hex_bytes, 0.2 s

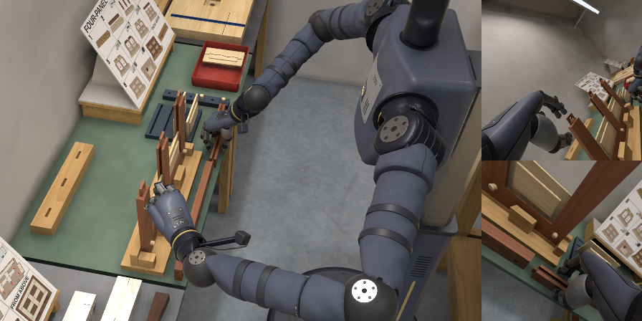R -3 1276 1325, 0 100 0, -98 0 18, 16, tips 15 30 125, 24 60 126, 6 61 126, -10 40 66, -21 39 59. L -104 1012 861, -33 70 64, 32 72 -62, 35, tips 15 -22 125, 24 -72 126, 6 -72 125, -9 -40 66, -21 -39 60. Camera 2125, 4 71 71, 100 -5 0

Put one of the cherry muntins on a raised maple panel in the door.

800800800800800800FFF8008337F27FE7EE7FE8007E38018008007F380D8007EF800800800800800800A2F800800800800800800800800800800800800800800800
